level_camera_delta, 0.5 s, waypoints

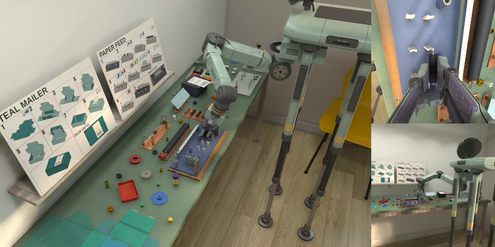R 96 971 1211, -31 94 15, -85 -34 40, 13. Base. Camera 1826, 0 61 80, 100 0 0

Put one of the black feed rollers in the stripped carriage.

R499506499500500500496 B500500500
